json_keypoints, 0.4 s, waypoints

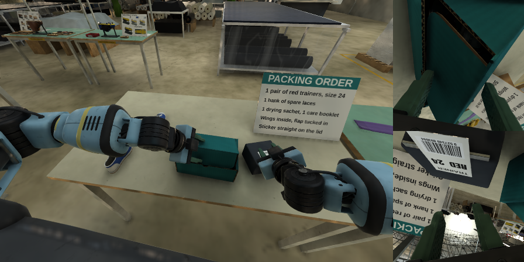R 533 -176 142, 88 5 -47, -29 84 -45, 36. L 491 61 135, 45 -47 -76, 86 0 51, 63. Base. Camera 180 15 545, 70 13 -71, 18 -98 0
{"right": {"points": [427.3, -182.2, 197.6, 541.4, -199.5, 154.3, 525.2, -152.1, 128.9]}, "left": {"points": [437.5, 117.7, 226.4, 527.0, 60.7, 156.6, 455.3, 61.0, 114.2]}, "base": [0.0, 0.0, 0.000]}

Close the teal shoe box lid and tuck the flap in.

{"right": {"points": [427.3, -182.4, 197.5, 541.4, -199.8, 154.2, 525.2, -152.3, 128.9]}, "left": {"points": [450.2, 117.6, 232.5, 520.7, 61.2, 141.7, 434.6, 61.8, 118.3]}, "base": [-0.2, 0.2, 0.000]}
